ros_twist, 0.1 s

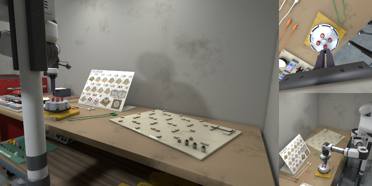R 520 275 156, -1 0 -100, -66 -75 0, 8. Base. Camera -174 -592 299, 90 42 -14, 43 -90 4

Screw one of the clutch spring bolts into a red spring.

twist: {linear: {x: -0.006, y: 0.007, z: -0.028}, angular: {x: 0.00, y: 0.00, z: 0.00}}
gripper: {position: 0.000}
cmd_vel: {linear: {x: 0.000, y: 0.000}, angular: {z: 0.00}}
